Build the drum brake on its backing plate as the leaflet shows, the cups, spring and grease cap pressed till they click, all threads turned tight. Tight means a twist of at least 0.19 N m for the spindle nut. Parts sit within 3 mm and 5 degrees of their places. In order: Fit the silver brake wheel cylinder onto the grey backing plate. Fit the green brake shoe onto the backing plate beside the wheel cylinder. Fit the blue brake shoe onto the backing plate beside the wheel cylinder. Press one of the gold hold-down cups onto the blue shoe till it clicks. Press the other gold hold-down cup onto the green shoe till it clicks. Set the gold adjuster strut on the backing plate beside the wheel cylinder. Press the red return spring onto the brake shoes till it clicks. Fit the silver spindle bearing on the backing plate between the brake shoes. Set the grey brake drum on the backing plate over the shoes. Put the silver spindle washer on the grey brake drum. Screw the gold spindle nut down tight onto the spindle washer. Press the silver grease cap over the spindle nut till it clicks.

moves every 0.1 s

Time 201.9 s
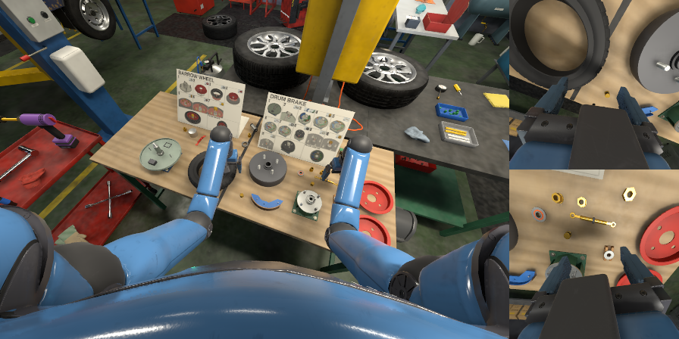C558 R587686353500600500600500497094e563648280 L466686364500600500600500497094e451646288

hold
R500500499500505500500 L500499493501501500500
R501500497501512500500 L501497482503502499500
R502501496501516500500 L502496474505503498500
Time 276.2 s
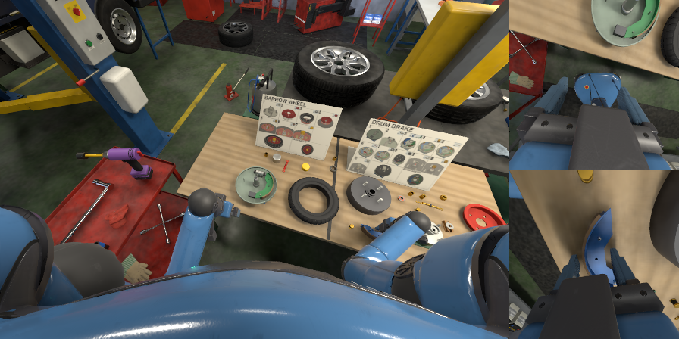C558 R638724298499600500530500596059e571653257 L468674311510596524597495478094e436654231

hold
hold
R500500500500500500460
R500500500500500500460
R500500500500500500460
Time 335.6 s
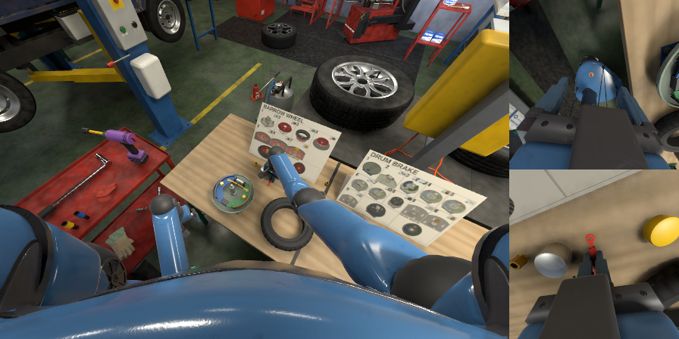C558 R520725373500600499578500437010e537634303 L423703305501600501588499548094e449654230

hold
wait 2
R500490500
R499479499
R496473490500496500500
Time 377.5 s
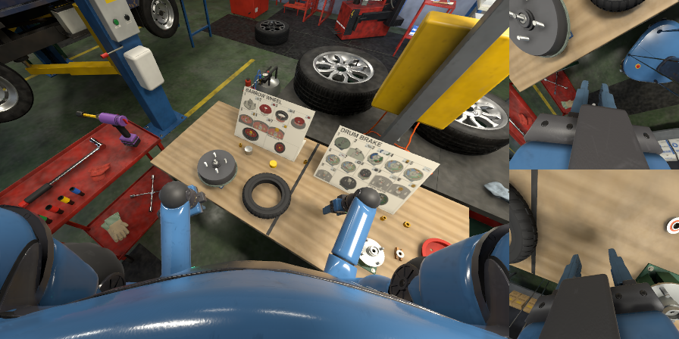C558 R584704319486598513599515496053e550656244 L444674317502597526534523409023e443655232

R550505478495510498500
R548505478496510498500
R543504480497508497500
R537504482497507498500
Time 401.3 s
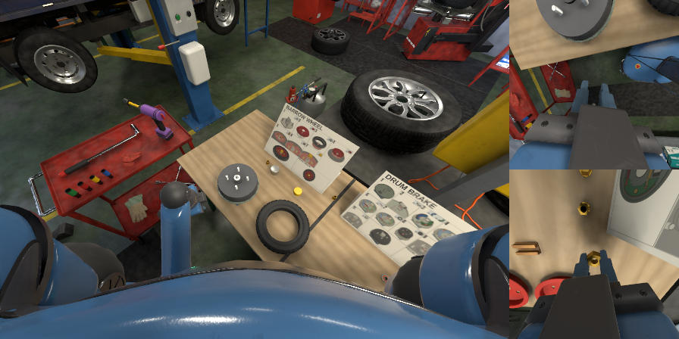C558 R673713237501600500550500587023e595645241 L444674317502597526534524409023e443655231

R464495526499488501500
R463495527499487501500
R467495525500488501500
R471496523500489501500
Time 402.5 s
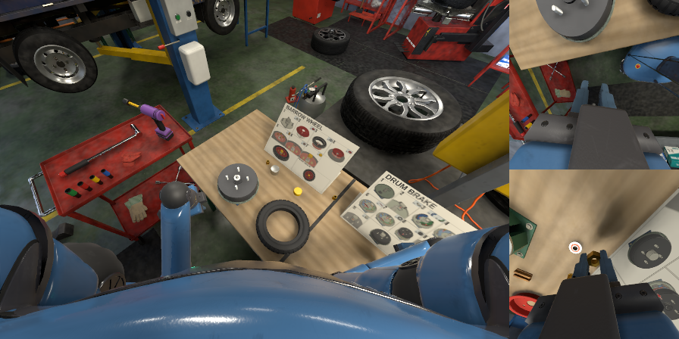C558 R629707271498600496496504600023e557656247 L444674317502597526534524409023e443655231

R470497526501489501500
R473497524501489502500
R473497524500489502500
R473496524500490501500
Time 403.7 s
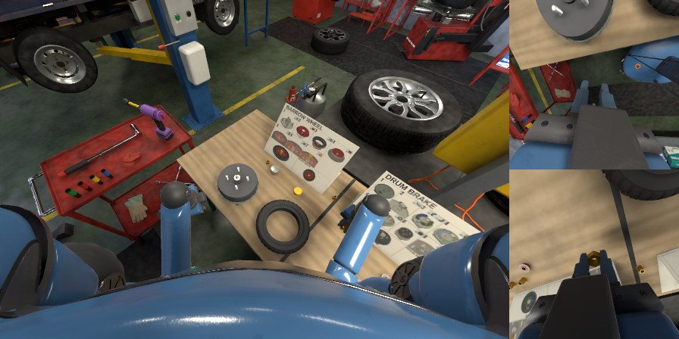C558 R588701304496600497446500584023e548656240 L444674317502597526534524409023e443655231

R455490528503485501500
R454489526503486501500
R454488526504486501500
R455488525504486501500
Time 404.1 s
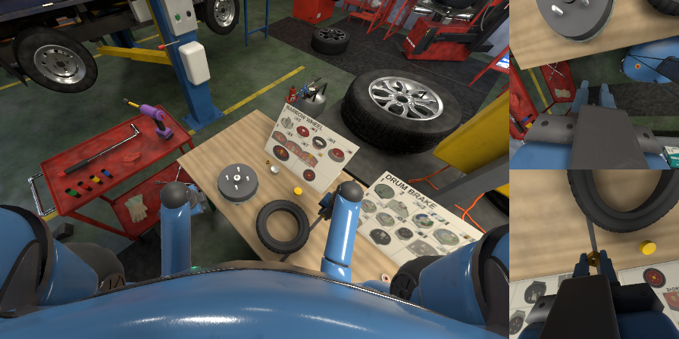C558 R568696316496600501429496570023e549656240 L444674317502597526534523409023e443655231

R454489524504486501500
R453488524504486500500
R453488523504487500500
R453489522503487500500
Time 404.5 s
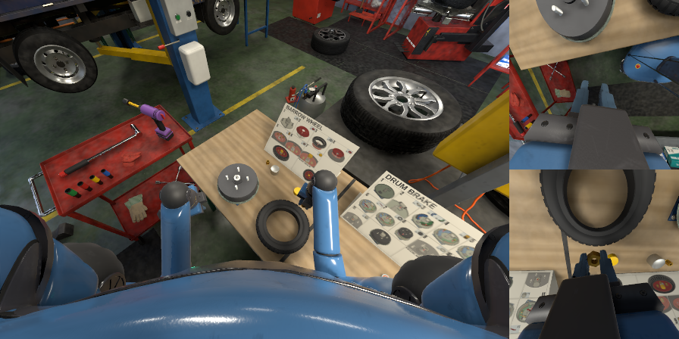C558 R547692326496600505416494554023e551656245 L444674317502597526534523409023e443655231

R453490522503486500500
R454491522502487499500
R460492519502489499500
R466494516502490500500
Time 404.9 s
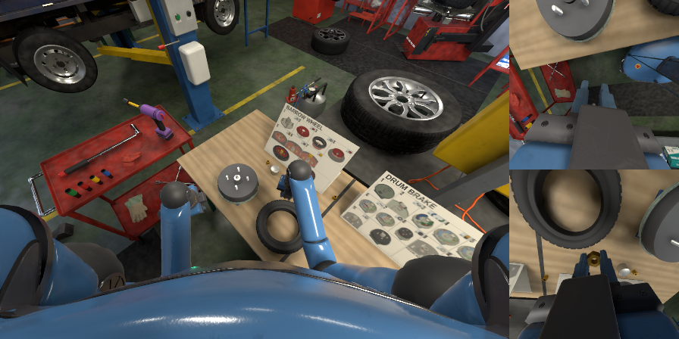C558 R528688334497600508407494537023e548656255 L444674317502597525534523409023e443655231

R465495517501490499500
R461495518501489499500
R461496519501488499500
R463498518500488499500
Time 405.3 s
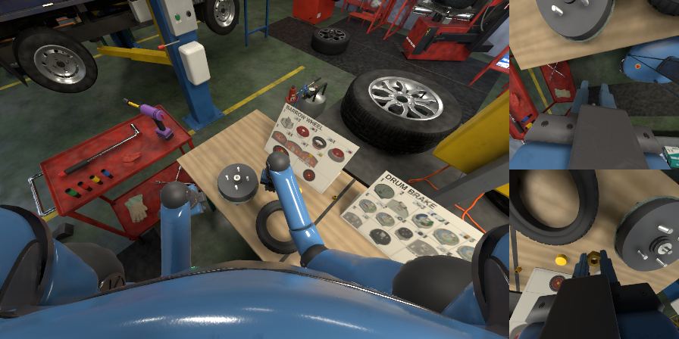C558 R512687342497600508402496520023e543653265 L444674317502597526534524409023e443655231

R464499518500489499500
R466499517500490499500
R469500516500490499500
R470501516499490499500
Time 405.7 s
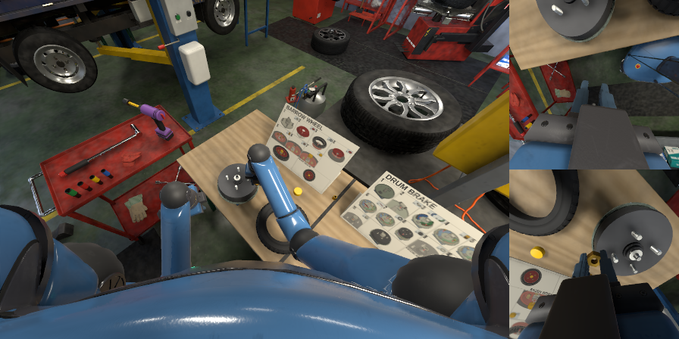C558 R497687349498600507400498504023e535649276 L444674317502597526534523409023e443655231

R467502518499489499500
R464502520499488499500
R462503521498487499500
R463504520498488499500
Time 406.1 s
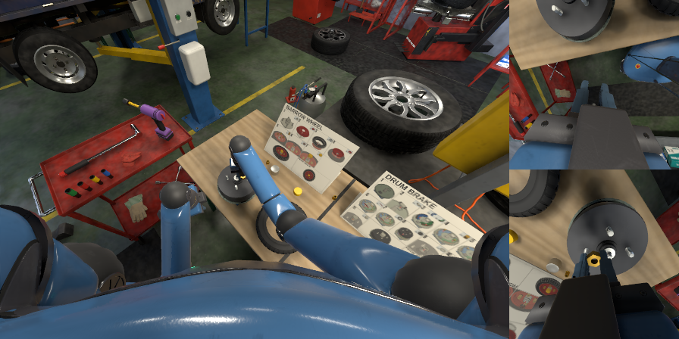C558 R481688358500600503401500485023e524641287 L444674317502597526534524409023e443655231

R471503516499490499500
R480501511499492500500
R491500505499489500500
R498500501500486500500
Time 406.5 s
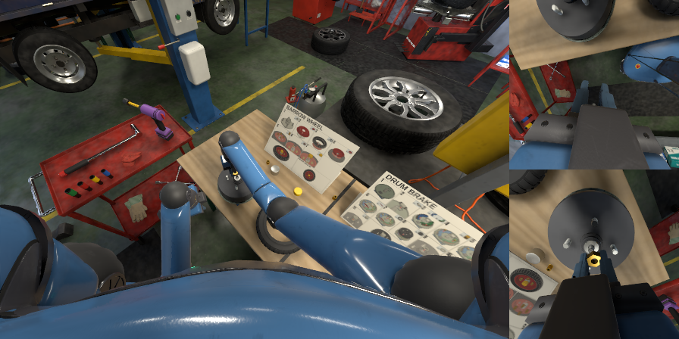C558 R473689362501600501405501469023e518633294 L444674317502597525534523409023e443655231

R501500500501491500500
hold
hold
hold
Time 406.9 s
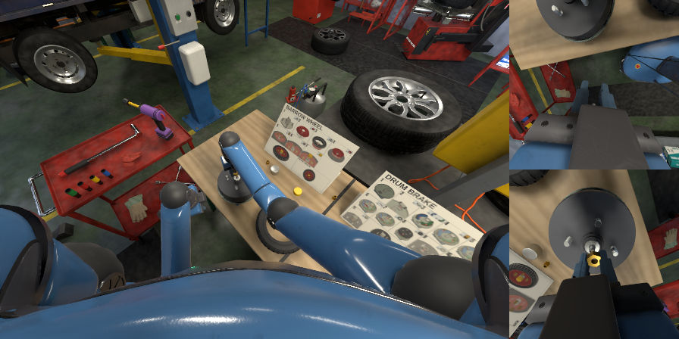C558 R473689362500600502406501465023e517634294 L444674317502597526534523409023e443655231

hold
R503501496499500501500
R505503494498500501500
R504506495
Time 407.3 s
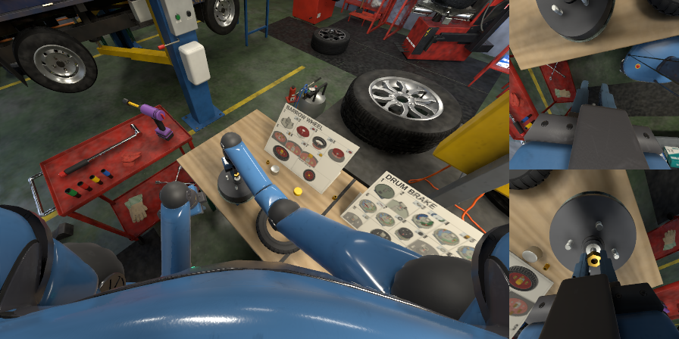C558 R475690361500600501406500465023e519635293 L444674317502597526534523409023e443655231

R502507498
R501509499
R500509500
R499506500
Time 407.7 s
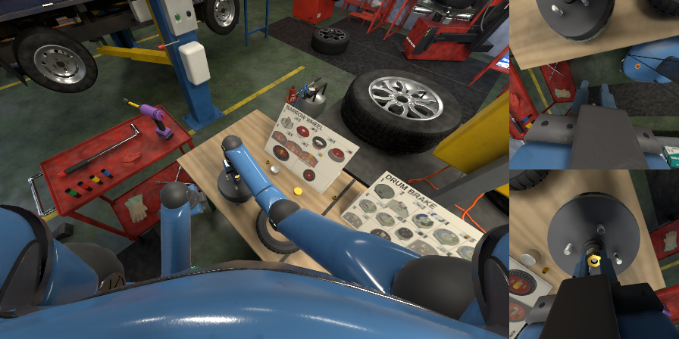C558 R475694360500600500406500465023e519635293 L444674317502597526534523409023e443655231

hold
hold
hold
R500502500500521500500
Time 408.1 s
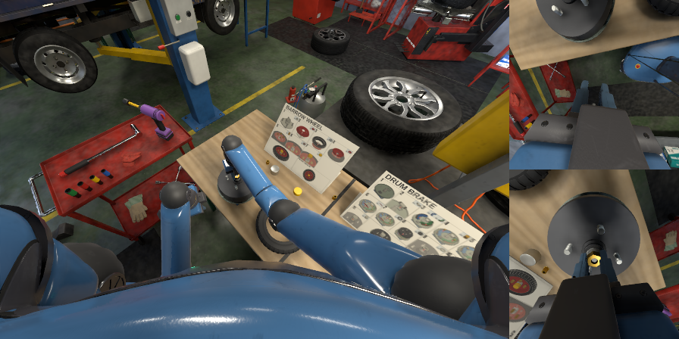C558 R475694360500600500405500469023e519635293 L444674317502597526534524409023e443655231

R500502500500543500500
R500502500500551500500
R500502500500552500500
R500502500500552500500
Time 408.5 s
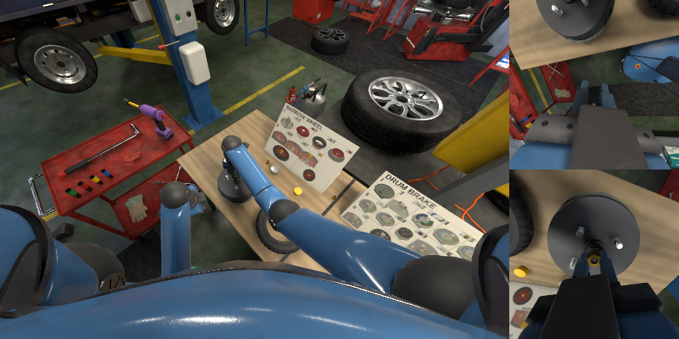C558 R475694361500600501410500543023e519635294 L444674317502597526534524409023e443655231

R500502500500552500500
R500502499500552500500
R500502499500552500500
R500502499500552500500
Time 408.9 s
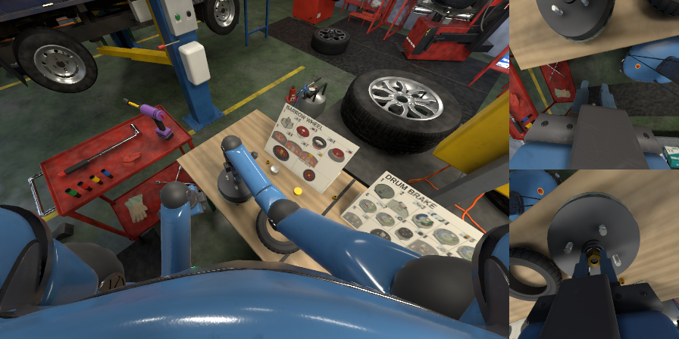C558 R475694360500600500466500594023e519635293 L444674317502597526534523409023e443655231

R500502499500552500500
R500502499500552500500
R500502499500552500500
R500502499500552500500
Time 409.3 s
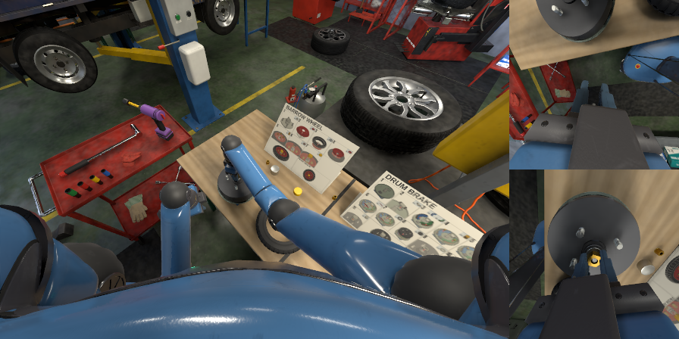C558 R475694360501600500543500590023e518635294 L444674317502597526534523409023e443655231

R500502499500552500500
R500502499500552500500
R500502499500552500500
R500501499500552500500
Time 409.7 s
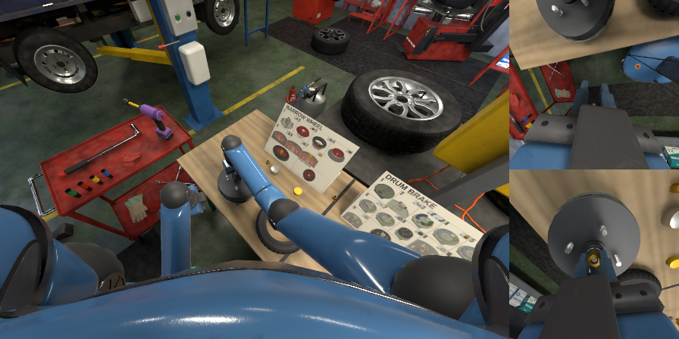C558 R475694360500600500594500534023e518635294 L444674317502597526534523409023e443655231

R500501499500552500500
R499501499500552500500
R499501499500552500500
R499501499500552500500
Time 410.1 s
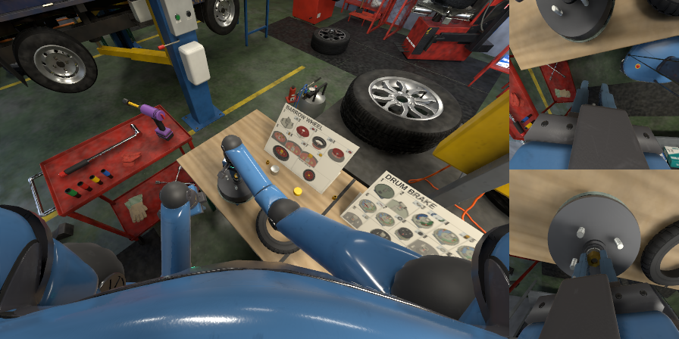C558 R475694360500600500590500457023e518635294 L444674317502597526534523409023e443655231

R499501499500551500500
R499501499500551500500
R499501499500552500500
R499501499500552500500
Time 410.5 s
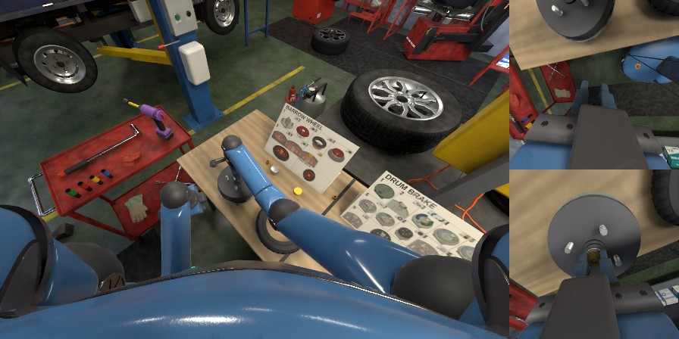C558 R475694360500600500533500406023e519635294 L444674317502597526534523409023e443655231

R499501499500551500500
R499501499500552500500
R499501500500552500500
R499501500500552500500
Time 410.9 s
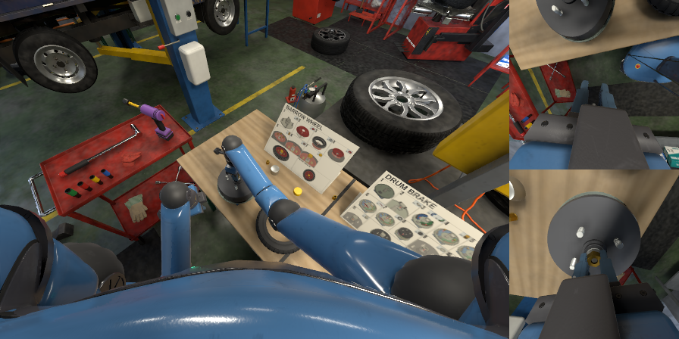C558 R475694360500600500457500410023e519635294 L444674317502597526534524409023e443655231

R499501500500548500500
R499500500500529500500
R499500500500510500513
hold
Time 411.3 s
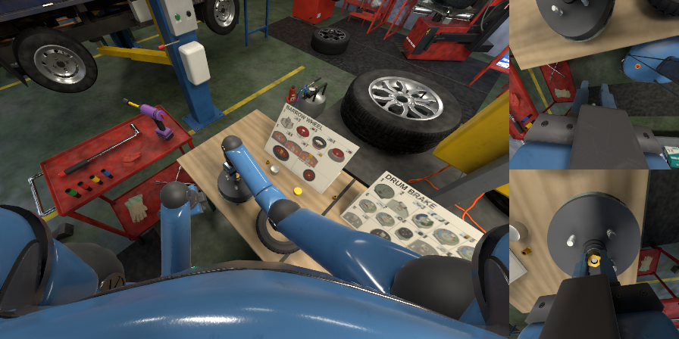C558 R475694360500600500428500431023e519635293 L444674317502597526534523409023e443655231

hold
hold
hold
R500499500
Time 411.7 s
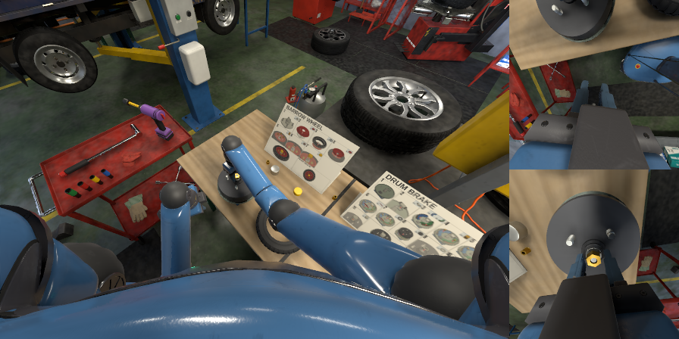C558 R475694360500600500428500431036e519635293 L444674317502597526534523409023e443655231

R501499500500496500500
R501500499500478500500
R500500499500458500500
R500500500500449500500
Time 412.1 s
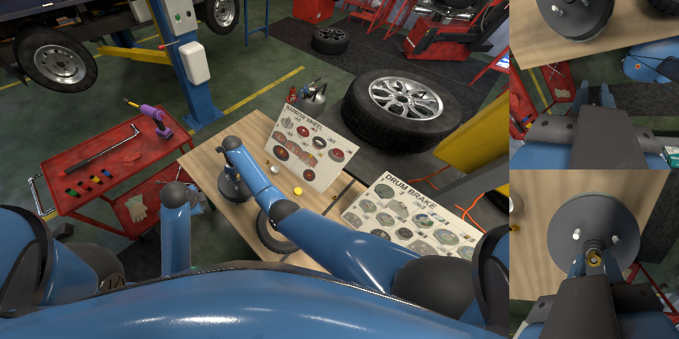C558 R475694360500600500464500407036e519635293 L444674317502597526534523409023e443655231

R500499500500448500500
R500499500499448500500
R500500500499447500500
R500500500500447500500
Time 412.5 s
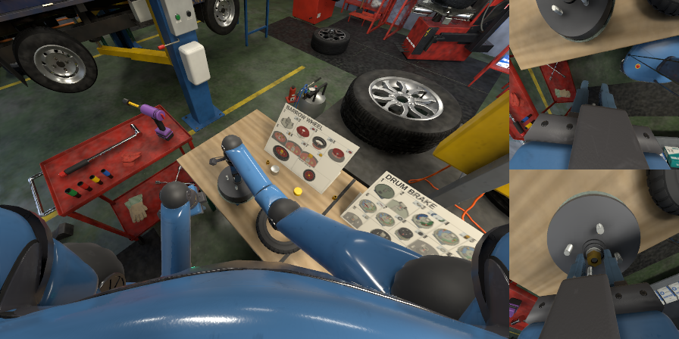C558 R475694360500600499542499409036e519635294 L444674317502597526534523409023e443655231

R500500499500447500500
R500500499500447500500
R500499500500448500500
R500499500500448500500
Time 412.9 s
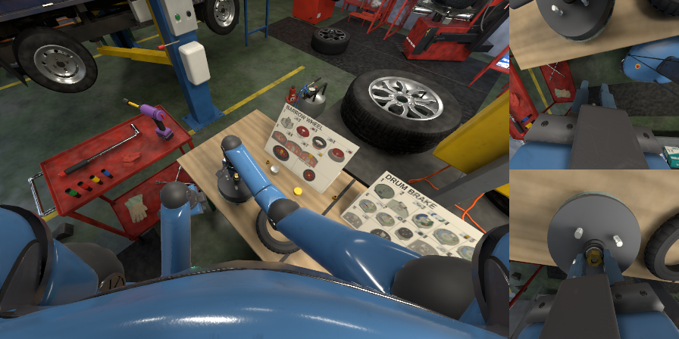C558 R475694360500600500594499467036e518635294 L444674317502597526534523409023e443655231

R500500500500447500500
R501500500500447500500
R501500499500448500500
R500500499500448500500
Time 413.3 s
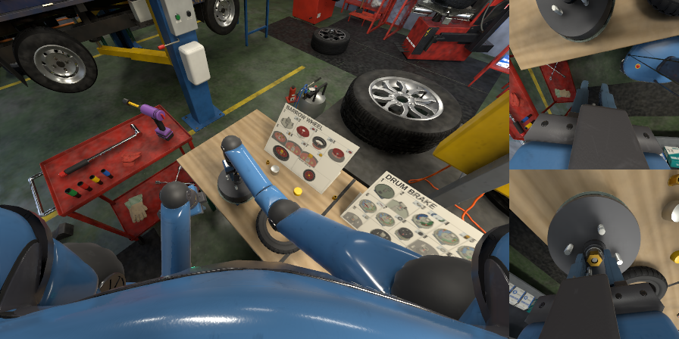C558 R475694360501600500589500545036e519635293 L444674317502597525534523409023e443655231

R500500500500447500500
R500499500500447500500
R500500500500447500500
R500500500500447499500
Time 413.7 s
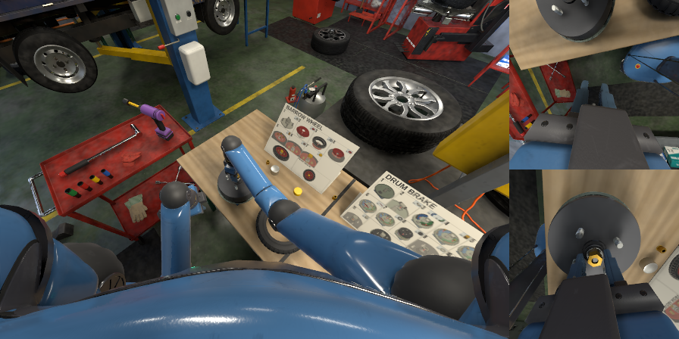C558 R475694360500600500529500596036e519635293 L444674317502597526534523409023e443655231

R501500500500448499500
R500499500500448500500
R500500500500448500500
R500500500500447500500
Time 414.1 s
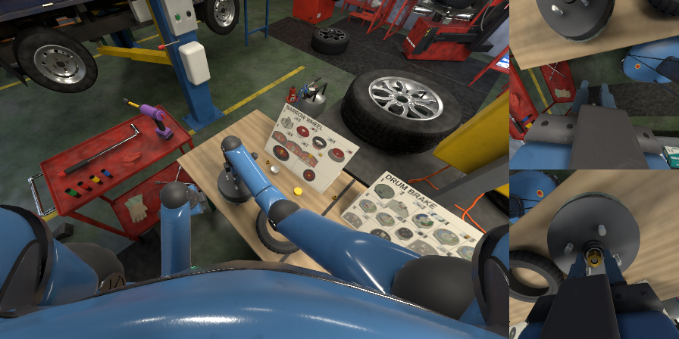C558 R475694360500600501451500587036e519635293 L444674317502597526534523409023e443655231

R500500500500447500500
R500500500500447500500
R500500500500451500500
R500500500500470500500
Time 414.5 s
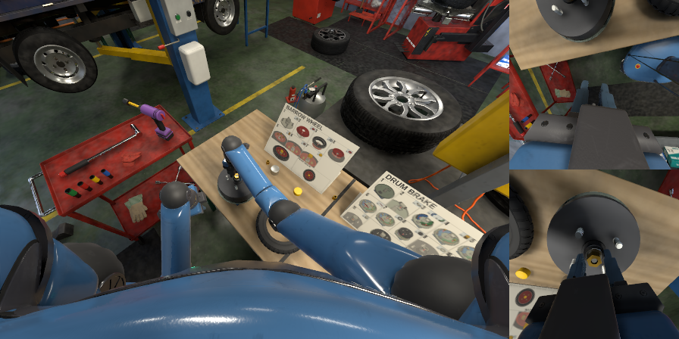C558 R475694360500600501405500532036e519635293 L444674317502597526534523409023e443655231

R500499500500490500500
R500499500
hold
R500500500500500500464
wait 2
